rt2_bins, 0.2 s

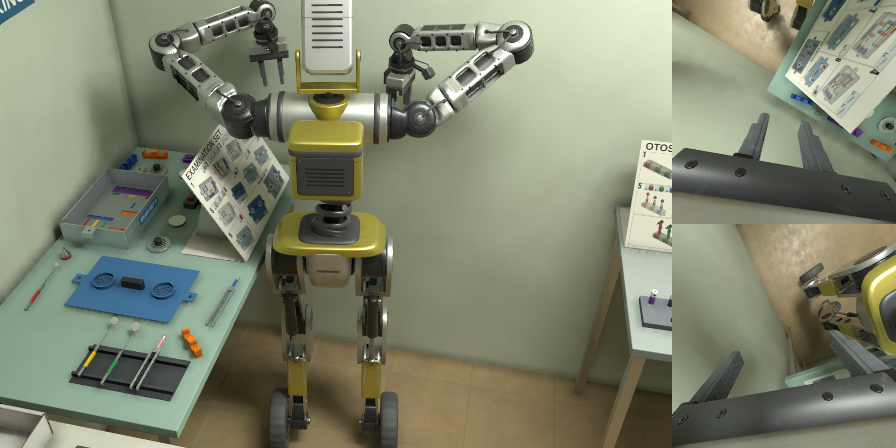R 249 -180 1133, 0 0 -100, -94 34 0, 110. L 384 188 1151, -2 -9 -100, -13 99 -9, 38. Base. Camera -1548 -123 2105, 79 6 -61, 6 -100 -1

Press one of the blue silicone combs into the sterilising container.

0 128 128 128 128 128 128 0 135 162 117 117 133 147 166 128 128 128
